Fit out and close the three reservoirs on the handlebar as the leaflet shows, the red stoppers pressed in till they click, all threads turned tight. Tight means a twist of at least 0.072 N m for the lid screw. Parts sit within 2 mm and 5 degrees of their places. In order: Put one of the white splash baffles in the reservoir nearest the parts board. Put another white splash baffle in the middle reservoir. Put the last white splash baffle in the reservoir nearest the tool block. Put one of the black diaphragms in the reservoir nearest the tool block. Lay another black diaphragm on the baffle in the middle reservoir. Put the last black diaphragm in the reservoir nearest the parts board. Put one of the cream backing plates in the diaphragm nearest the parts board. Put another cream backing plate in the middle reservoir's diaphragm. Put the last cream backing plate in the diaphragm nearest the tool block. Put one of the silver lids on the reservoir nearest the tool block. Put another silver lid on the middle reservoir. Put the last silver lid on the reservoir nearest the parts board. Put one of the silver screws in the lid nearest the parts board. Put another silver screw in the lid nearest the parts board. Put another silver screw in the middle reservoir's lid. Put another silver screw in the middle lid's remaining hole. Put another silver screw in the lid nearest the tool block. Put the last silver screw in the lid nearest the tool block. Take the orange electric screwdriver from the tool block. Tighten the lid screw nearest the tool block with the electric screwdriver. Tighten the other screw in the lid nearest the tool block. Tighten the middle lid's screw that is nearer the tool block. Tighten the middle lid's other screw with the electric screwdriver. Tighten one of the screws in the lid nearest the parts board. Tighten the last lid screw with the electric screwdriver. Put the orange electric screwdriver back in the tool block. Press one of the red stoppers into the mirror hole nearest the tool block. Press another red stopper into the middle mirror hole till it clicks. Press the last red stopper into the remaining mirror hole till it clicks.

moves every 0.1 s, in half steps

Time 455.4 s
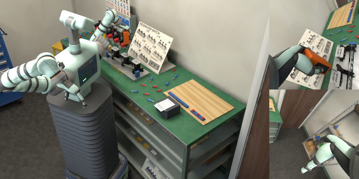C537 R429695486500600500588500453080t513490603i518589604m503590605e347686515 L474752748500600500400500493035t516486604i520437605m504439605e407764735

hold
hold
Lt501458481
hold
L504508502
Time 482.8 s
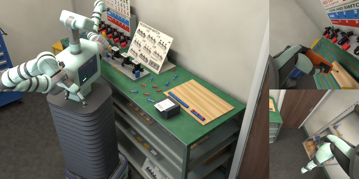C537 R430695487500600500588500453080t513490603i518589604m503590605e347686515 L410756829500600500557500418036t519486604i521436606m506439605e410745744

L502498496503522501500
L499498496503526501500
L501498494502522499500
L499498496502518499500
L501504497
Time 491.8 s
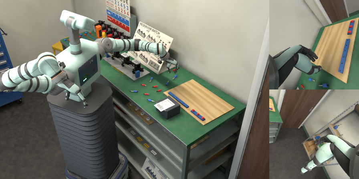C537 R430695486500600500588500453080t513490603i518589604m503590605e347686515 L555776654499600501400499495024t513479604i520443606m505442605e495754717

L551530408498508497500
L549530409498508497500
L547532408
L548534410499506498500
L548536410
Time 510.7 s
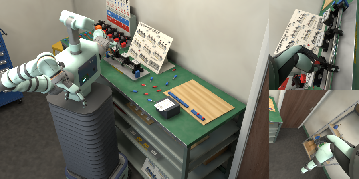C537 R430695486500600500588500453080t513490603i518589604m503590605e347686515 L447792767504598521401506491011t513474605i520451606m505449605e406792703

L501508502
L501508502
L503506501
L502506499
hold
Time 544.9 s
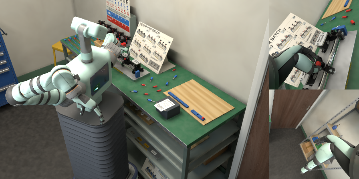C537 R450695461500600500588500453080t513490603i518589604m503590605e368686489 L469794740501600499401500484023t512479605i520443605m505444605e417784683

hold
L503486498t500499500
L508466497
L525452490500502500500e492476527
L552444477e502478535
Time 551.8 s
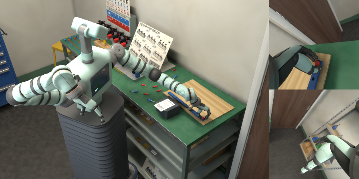C537 R451695461500600500588500453080t513490603i518589604m503590605e368686489 L596814583500600500400500502024t512479605i520442606m505443605e523769641

Lt500497500i500504500m500502500
Lt500495500i500506500m500504500
Lt500495500i500506500m500504500
Lt500495500i500506500m500505500
Lt500501500i500506500m500504500
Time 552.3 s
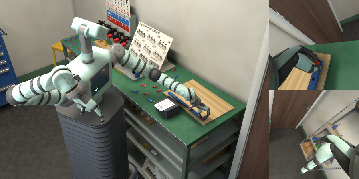C537 R451695461500600500588500453080t513490603i518589604m503590605e368686489 L596814583500600500400500502013t513474605i521449606m505448605e523769641

Lt500502500i500506500m500505500
Li499501499m500505500
Lm500505500
Lt500497500i499504499m501500500
hold
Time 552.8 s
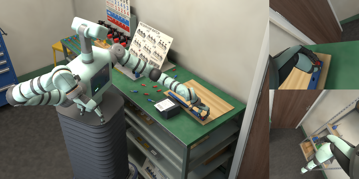C537 R451695461500600500588500453080t513490603i518589604m503590605e368686489 L596814583501600500400501502011t513476605i520452606m505452606e524769641

Lm500499499
L497496502
L498492501t500498499
L499486503
L498478504
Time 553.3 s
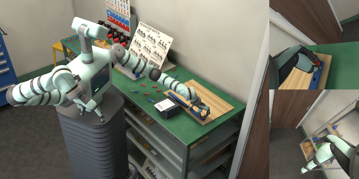C537 R451695461500600500588500453080t513490603i518589604m503590605e368686489 L596812583500600500400500502011t512475605i520453606m505451605e524769641

L497474502
L498474501
L498478501
L498484501
hold
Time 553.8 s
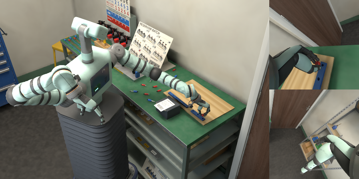C537 R451695461500600500588500453080t513490603i518589604m503590605e368686489 L595807583500600500400500502011t512476605i520453606m505451605e524768642

hold
hold
L497474507
L495452513500502500500e508486516
L486434533
L477424555498502501500
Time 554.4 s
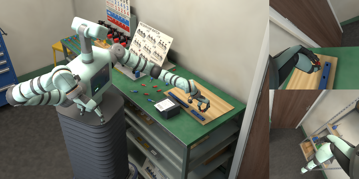C537 R451695460500600500588500453080t513490603i518589604m503590605e368686489 L594798586501600500400501503011t512476605i520453606m505451605e525766646

L469428572498502501500
L464434580500502500500
L462442586500504500500
L458448591
L453454592499502503500
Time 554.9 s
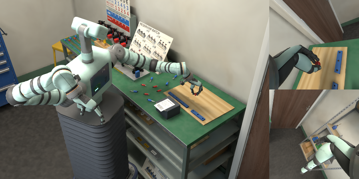C537 R451695461500600500588500453080t513490603i518589604m503590605e368686489 L584781608502600499400502505011t512476604i520453606m505451605e522766667

L453458592499502503500
L452462593501502502500
L449466592501502502500
L446470592499502503500
L443474594499504503500
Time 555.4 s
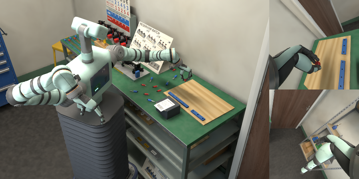C537 R451695461500600500588500453080t513490603i518589604m503590605e368686489 L572772630502600498400502508011t512476604i520453606m505451605e510761692

L439478592
L438480590501502502500e422494567
L437486589501502502500e415510553
L433490586500502500500e408518543
L429494584500502500500e403524535
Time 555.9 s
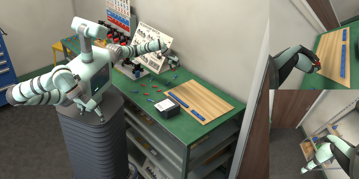C537 R451695461500600500588500453080t513490603i518589604m503590605e368686489 L554767657502600497401503511011t512476604i520453606m505451605e487762709

L426500584501502502500e400528524
L425504582501502502500e398530513
L424506580501502502500e396532503
L422510577501502502500e395532491
L421514575501502502500e394530482
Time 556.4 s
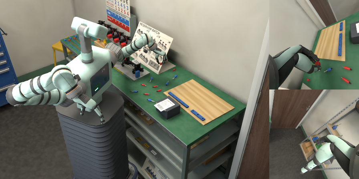C537 R450695461500600500588500453080t513490603i518589604m503590605e368686489 L533769678503600496401503514011t512476604i520453606m505451605e459772710

L420520574499502503500e397530473
L417522570499502503500e400528463
L416524569501502502500e406524457
L418528568501502502500e414520452
L418534565499502503500e424518448
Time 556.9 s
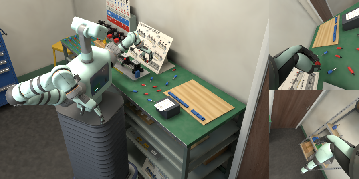C537 R450695461500600500588500453080t513490603i518589604m503590605e368686489 L513775695503600496401503516011t512476604i520453606m505451605e433780699

L419536562499502503500e433514447
L423542557498502501500e447516447
L431546551e459516450
L451542535501502502500e479514461
L473534521
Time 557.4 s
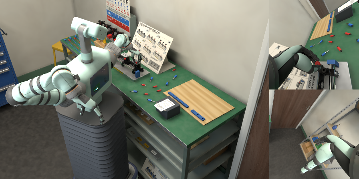C537 R450695461500600500588500453080t513490603i518589604m503590605e368686489 L493786710503600495402504518011t512476604i520453606m505451605e420785685

L491518508
hold
L500500500
hold
hold
hold
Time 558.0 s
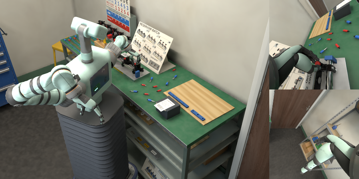C537 R450695461500600500588500453080t513490603i518589604m503590605e368686489 L490790712502600495402503519011t512476604i520453606m505451605e420786683

hold
hold
hold
hold
L503498501
L504498499
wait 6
L501506502
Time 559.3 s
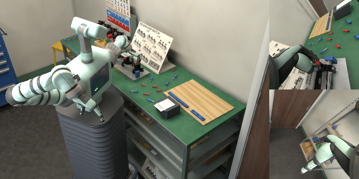C537 R450695461500600500588500453080t513490603i518589604m503590605e368686489 L491790712502600495402503519011t512476604i520453606m505451605e420786684

L501512502498500501500
L503512501
L503510501
L500508500
L500506500
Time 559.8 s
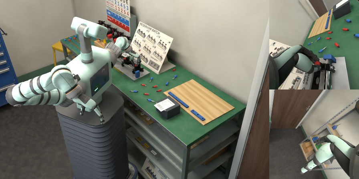C537 R450695461500600500588500453080t513490603i518589604m503590605e368686489 L491793712502600494402503519011t512476604i520453606m505451605e421787682

hold
L500500500
hold
hold
hold
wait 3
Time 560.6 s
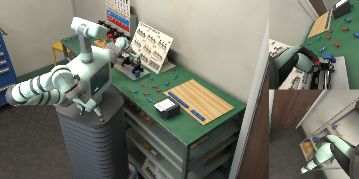C537 R450695461500600500588500453080t513490603i518589604m503590605e368686489 L491794712502600494402503519011t512475604i520453606m505451605e421788681

Lt501499500i500501500
Lt500501500i500501500
Li500499500m500499500
Lt500502500i500498500m500498500
Lt500502500i500497500m500497500
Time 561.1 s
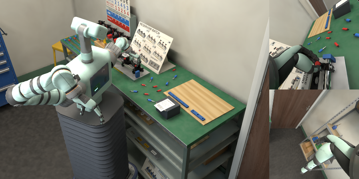C537 R450695461500600500588500453080t513490603i518589604m503590605e368686489 L491794712502600495402503519014t512477605i521451606m505449605e421788681

Lt500503500i500497500m500496500
Lt500504500i500491499m500494500
Lt500502500
Lt501500500
hold
